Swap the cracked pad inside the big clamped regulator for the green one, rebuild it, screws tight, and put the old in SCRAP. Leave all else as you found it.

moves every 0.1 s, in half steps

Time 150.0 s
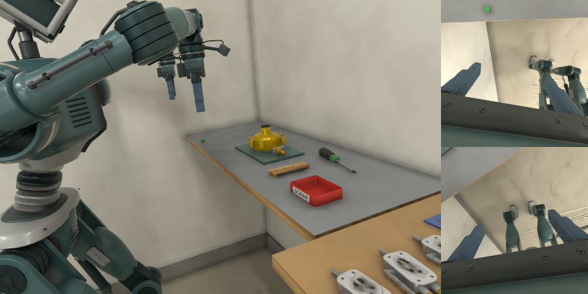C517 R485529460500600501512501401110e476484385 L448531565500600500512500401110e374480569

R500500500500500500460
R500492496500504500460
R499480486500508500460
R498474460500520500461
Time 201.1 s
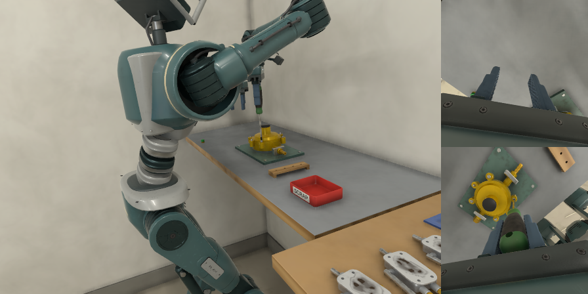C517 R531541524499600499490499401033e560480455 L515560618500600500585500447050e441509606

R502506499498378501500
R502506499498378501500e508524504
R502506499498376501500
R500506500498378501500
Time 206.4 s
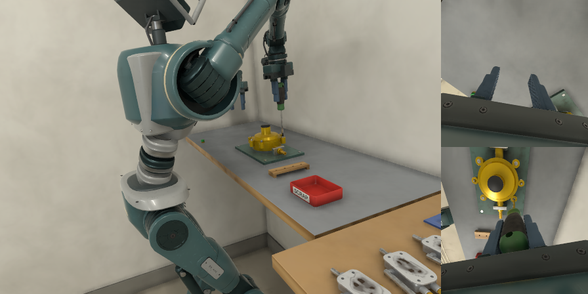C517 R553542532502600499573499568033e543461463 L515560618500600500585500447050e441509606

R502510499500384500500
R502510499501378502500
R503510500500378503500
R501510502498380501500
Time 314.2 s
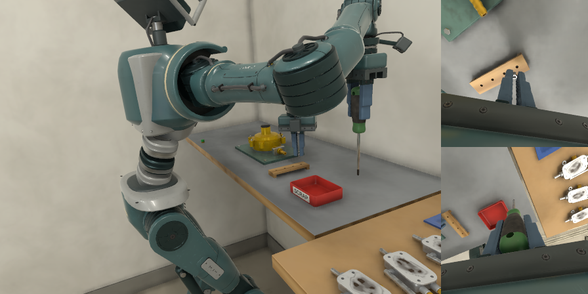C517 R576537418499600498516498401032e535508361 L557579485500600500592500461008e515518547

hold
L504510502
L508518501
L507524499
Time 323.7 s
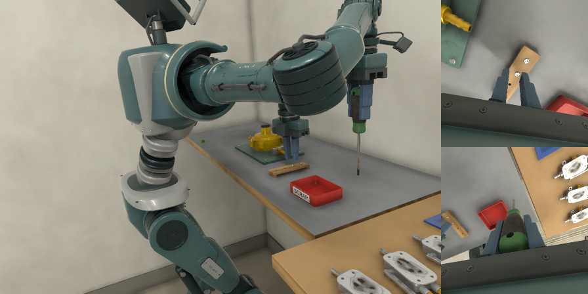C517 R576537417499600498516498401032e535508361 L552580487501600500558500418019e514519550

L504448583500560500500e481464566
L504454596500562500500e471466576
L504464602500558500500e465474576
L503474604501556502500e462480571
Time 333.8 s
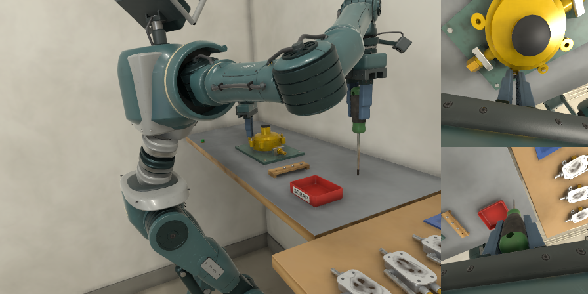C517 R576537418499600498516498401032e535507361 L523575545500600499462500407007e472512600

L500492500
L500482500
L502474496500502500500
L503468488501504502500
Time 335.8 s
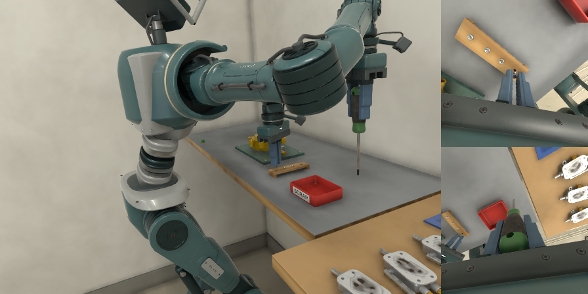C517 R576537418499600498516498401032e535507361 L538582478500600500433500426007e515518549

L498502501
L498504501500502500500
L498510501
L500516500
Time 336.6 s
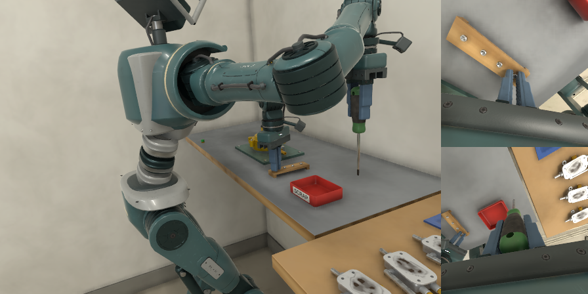C517 R576537418499600498516498401032e535507361 L538587478500600500432500427007e515520548

hold
hold
L500500500500500500510
L500500500500500500507
hold
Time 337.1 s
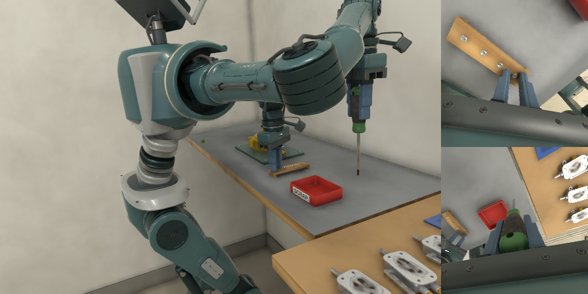C517 R576537418499600498516498401032e535507361 L538587478500600500432500427015e514521548

hold
hold
hold
L500490503
L499476506
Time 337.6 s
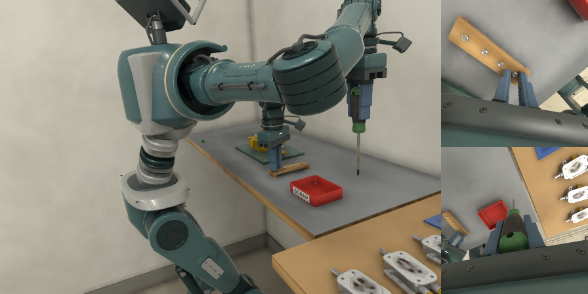C517 R576537418499600498516498401032e535507361 L538585479500600500432500427014e514520549

L500458526500506500540e495472527
L501442556500516500540e486460554
L503434587500522500540e474456579
L502436606500522500532e462458591
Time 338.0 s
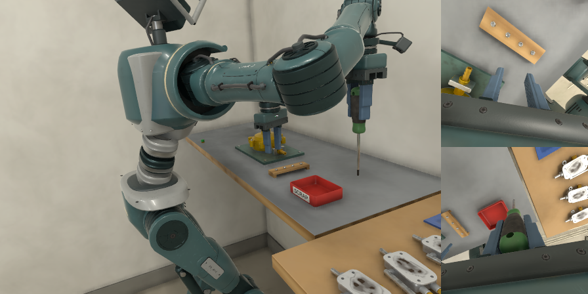C517 R576537418499600498516498401032e535507361 L538573492500600500424500435041e511513559

L502440616500520500500
L501446621501520502500
L501454621501520502500
L503462623500520500500
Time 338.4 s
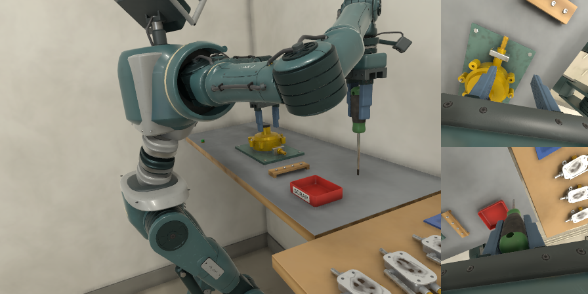C517 R576537418499600498516498401032e535508361 L538561518500600499415500448060e499506579

L502474618502522499500
L502486603502522499500
L501500576503520500500e459494532
L501514543501512502500
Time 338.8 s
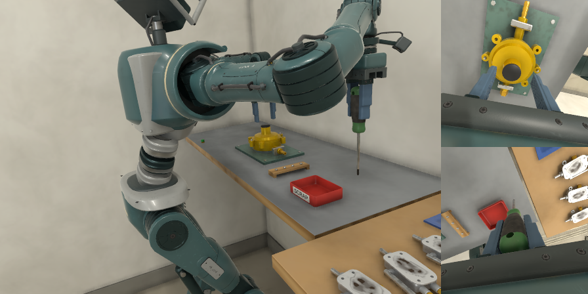C517 R576537418499600498516498401032e535508361 L538559537500600500408500460060e486505591

L500516520
L499510506
hold
hold
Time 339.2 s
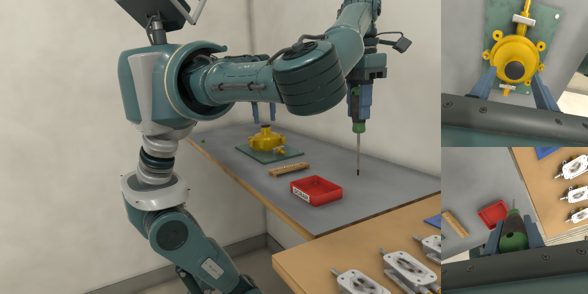C517 R576537418499600498516498401032e535508361 L538561539500600500408500462060e485506592

hold
hold
L500514500
L502526499500502500500
L500530500
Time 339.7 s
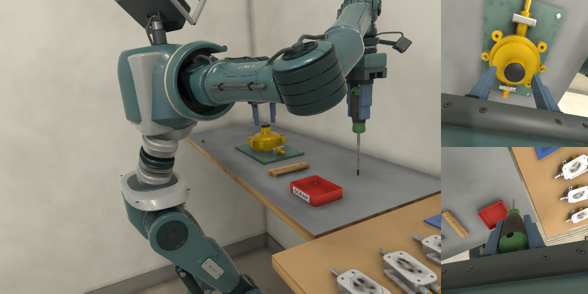C517 R576537418499600498516498401032e535508361 L538564539500600500407500462060e485507592

L500528500
L500524500
L500518500
L500512500
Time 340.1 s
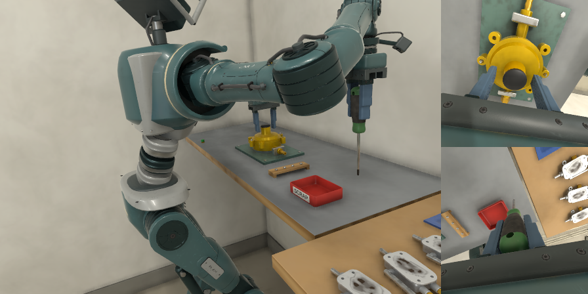C517 R576537418499600498516498401032e535508361 L538569539500600500407500462060e485510592

hold
hold
hold
L500498500
L500498500502500499460
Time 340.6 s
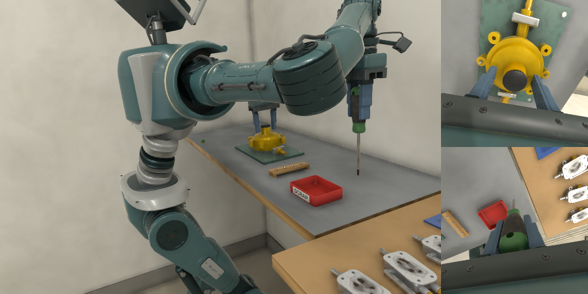C517 R576537418499600498516498401032e535508361 L538569539500600500407500462060e485510592

L500498500502500499460
L500500500500500500460
L500500500500500500460
L500500500500500500460
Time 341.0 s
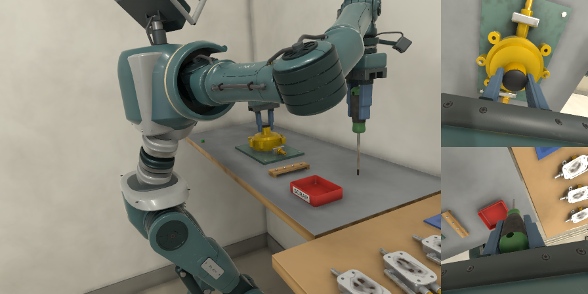C517 R576537418499600498516498401032e535508361 L538569539500600500407500462036e485510592

L500500500
hold
L500494500
L500486500
L500476500
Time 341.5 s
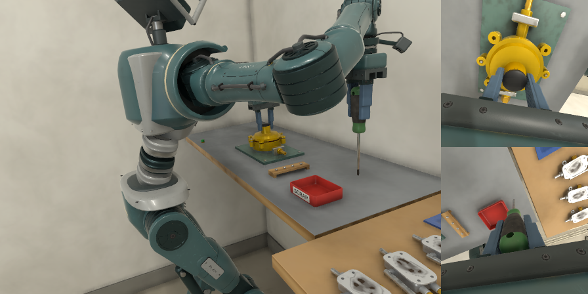C517 R576537418499600498516498401032e535508361 L538568539500600501407500462036e485510592

L500472500
L500466500
L500462503
L499456511
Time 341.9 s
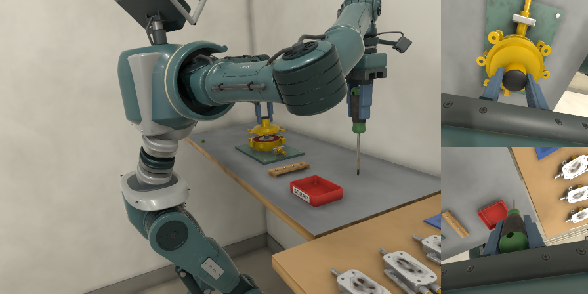C517 R576537418499600498516498401032e535508361 L538560540500600501407500462036e485507592

L497454525
L493466556e462480523
L491484586
L490500600
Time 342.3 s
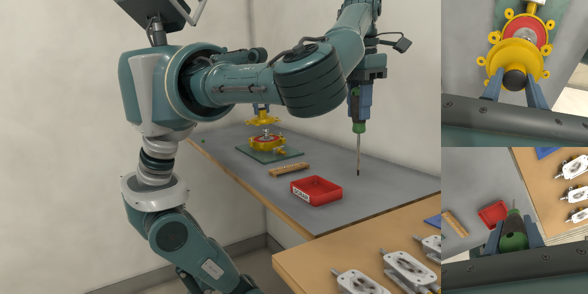C517 R576537418499600498516498401032e535508361 L536554553500600500407500462036e477504596

L488512601
L488520601
L488524601e448508521
L488530598
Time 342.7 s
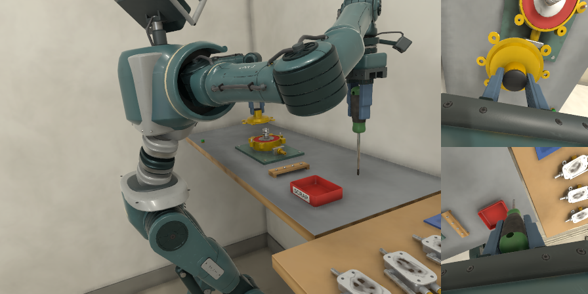C517 R576537418499600498516498401032e535508361 L534559575500600500407500462036e465506602

L490536597
L491544591
L492550580
L494558553
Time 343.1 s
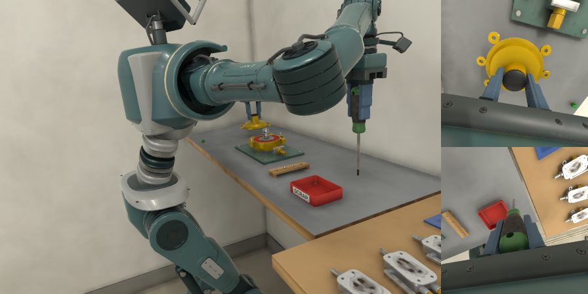C517 R576537418499600498516498401032e535507361 L532570594500600499407500462036e458510604

L497562525
L499556508
L501546502e502510499
L500532497
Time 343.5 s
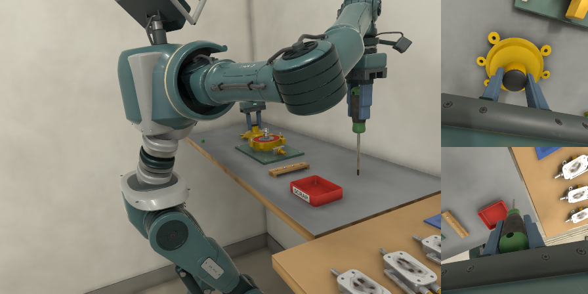C517 R576537418499600498516498401032e535507361 L532581596500600500407500462036e458515604

L500520497
hold
hold
hold
L500500500
hold
hold
hold
L500498500
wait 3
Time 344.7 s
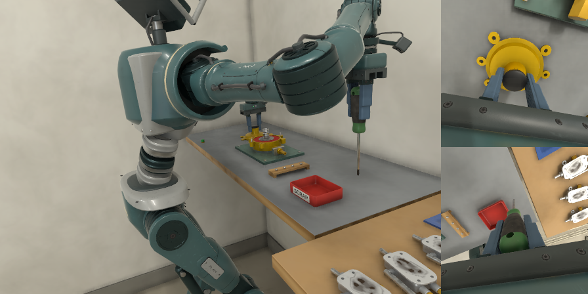C517 R576537418499600498516498401032e535508361 L532583596500600500407500462036e458515604

L500500500500500500523
hold
hold
hold
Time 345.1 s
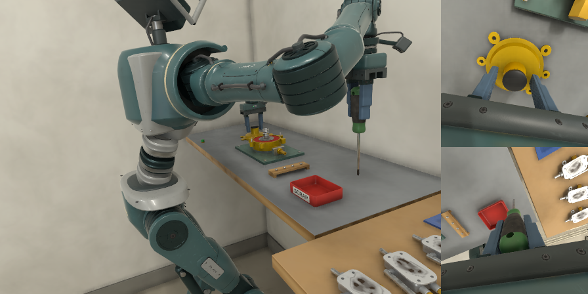C517 R576537418499600498516498401032e535507361 L532583596500600500407500462059e458515604

hold
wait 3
L500498500
L500486500
L500470497
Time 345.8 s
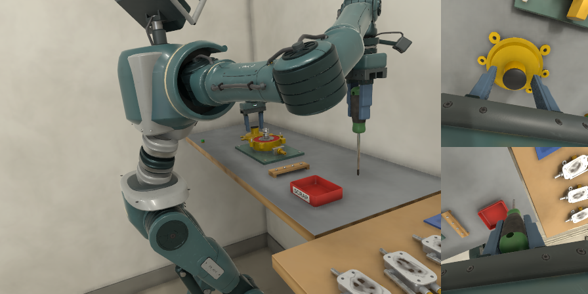C517 R576537418499600498516498401032e535508361 L532581596500600500407500462059e458515604

L501450489
L503438472500500500485
L507440444
L510450419
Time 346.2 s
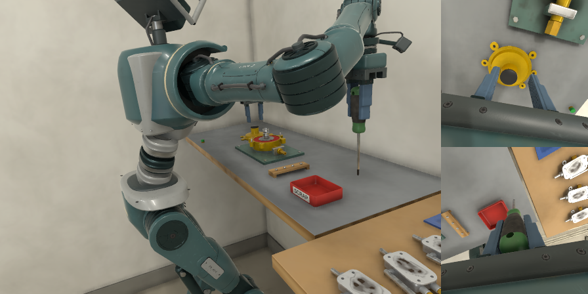C517 R576537418499600498516498401032e535508361 L533568587500600500407500462046e459511604

L511458404e534480491
L510466400e539482487
L509474399e548484483
L509480396
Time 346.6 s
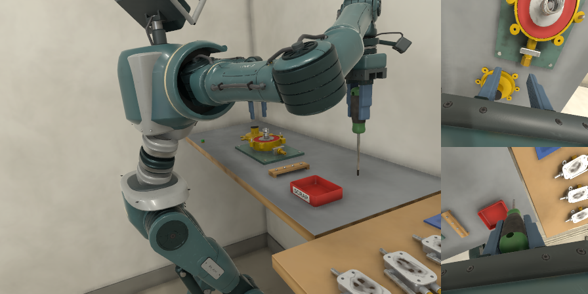C517 R576537418499600498516498401032e535507361 L535562565500600501407500462044e468507601

L512484396
L511492397
L511504407
L508514423
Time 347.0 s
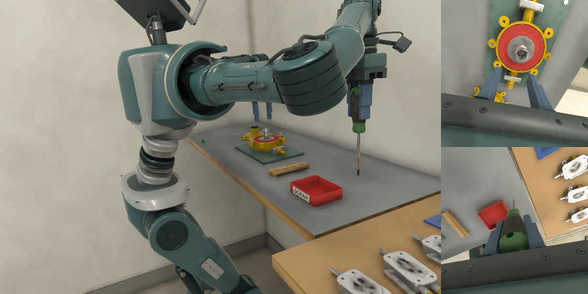C517 R576537418499600498516498401032e535508361 L537560546500600501407500462044e481507595

L506520449
L501520476
L501512494
hold
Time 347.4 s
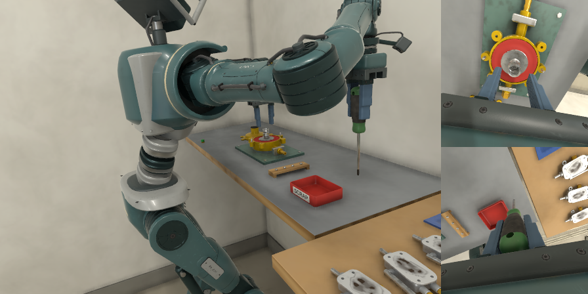C517 R576537418499600498516498401032e535508361 L538564539500600501407500462044e485509592

L500500500
hold
L500504500
L500514500e498500501
L500524500
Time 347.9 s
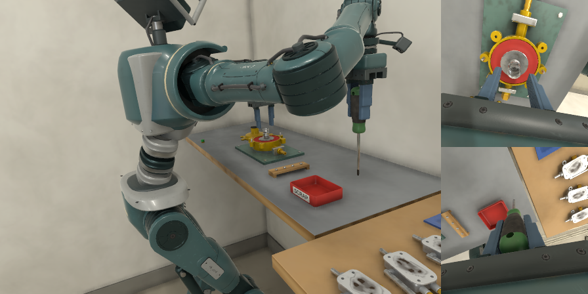C517 R576537418499600498516498401032e535508361 L538566539500600501407500462044e485509592

L500526500
L500526500
L501522502499500498500
L500516500
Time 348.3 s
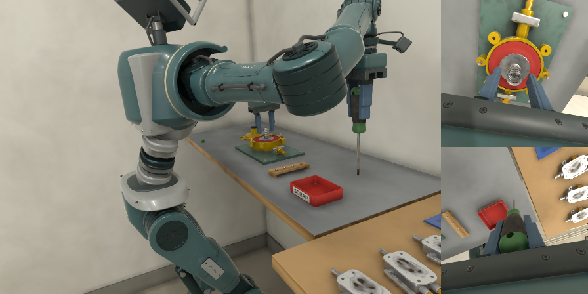C517 R576537418499600498516498401032e535508361 L538571539501600500407501462044e485511592

L500510500
hold
L500500500
hold
L500500500500500500477
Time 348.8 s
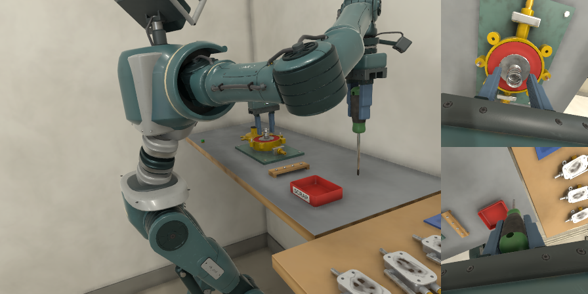C517 R576537418499600498516498401032e535508361 L538572539501600500407501462044e485512592

hold
L500500500
hold
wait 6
L500498500
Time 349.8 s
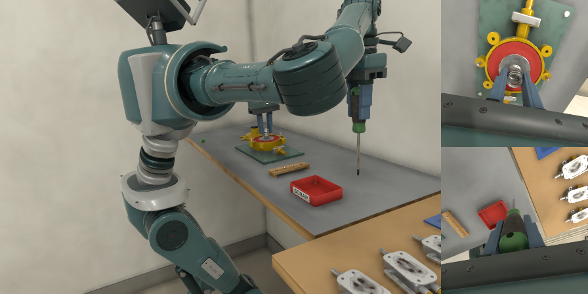C517 R576537418499600498516498401032e535508361 L538572539501600500407501462025e485512592

L500492500
L500484500
L500478500
L502474499
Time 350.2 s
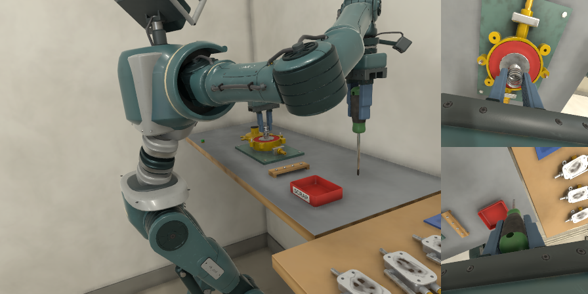C517 R576537418499600498516498401032e535508361 L538569539501600500407501462025e485511592

L507472492500498500500
L515472480
L535480454500496500500
L554492429498494501500e567494442
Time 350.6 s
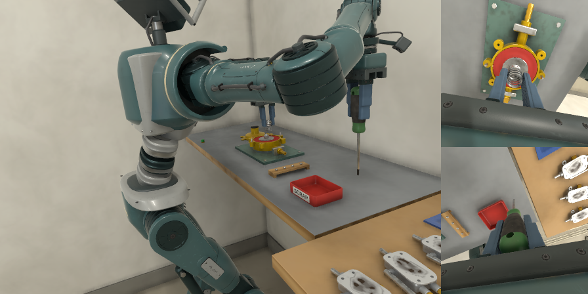C517 R576537418499600498516498401032e535508361 L542564534501600500408501461025e490509588

L565508418500494500500e576500425
L567524417500496500500e571510421
L562536420500496500500e561516419
L559546423499494498500
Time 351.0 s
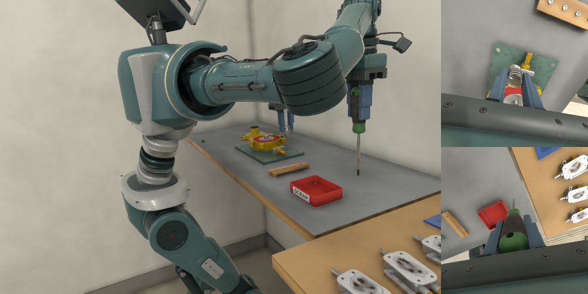C517 R576537418499600498516498401032e535508361 L556568516499600500410499457025e505510571

L552560431
L543568445499496498500
L526562469
L512550486
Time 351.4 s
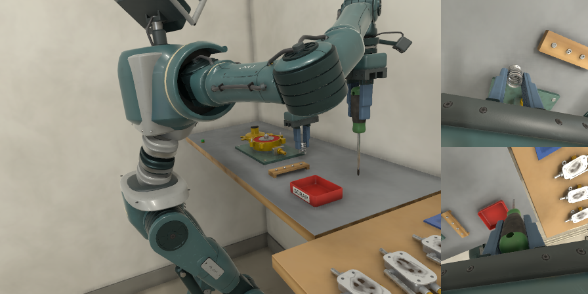C517 R576537418499600498516498401032e535508361 L565581505499600500411499454025e512518557

L503536498
L500524500
L500512500
hold
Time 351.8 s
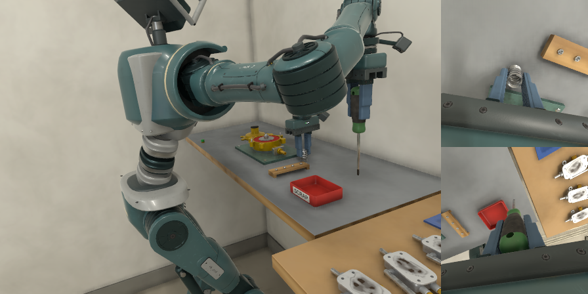C517 R576537418499600498516498401032e535508361 L566586504500600500411500454025e512521556

hold
L500500500
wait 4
L500500500500500500520
hold
